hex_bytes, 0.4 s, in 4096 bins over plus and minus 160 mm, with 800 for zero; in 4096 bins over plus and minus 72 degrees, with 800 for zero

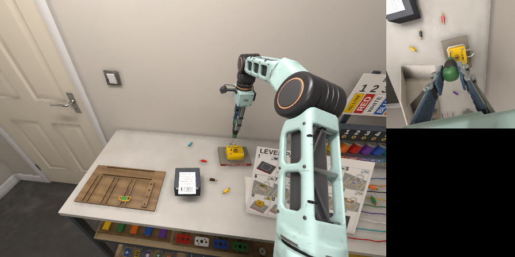R 204 503 649, 0 100 0, -5 0 100, 31. Base. Camera 773, 0 63 77, 100 0 0

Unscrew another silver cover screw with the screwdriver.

8067FD808803802D46FF4800800800
